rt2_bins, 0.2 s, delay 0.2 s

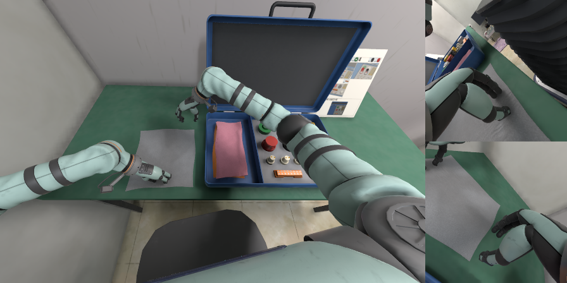R 553 -10 868, -1 0 -100, 20 98 0, 40, tips 13 13 105, 18 66 105, 3 66 105. L 341 130 793, 0 -1 -100, 21 98 -1, 27, tips 13 -20 104, 18 -59 105, 4 -59 105. Base. Head -12 49. Camera 150 -15 1324, 52 -13 -85, -20 -98 3

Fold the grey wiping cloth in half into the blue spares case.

0 131 153 118 127 128 130 127 128 128 128 128 128 128 128 128 128 128 128 128 128 128 128 172 128 128 128 128 128 128 128 128 128 128 128 128 128 128
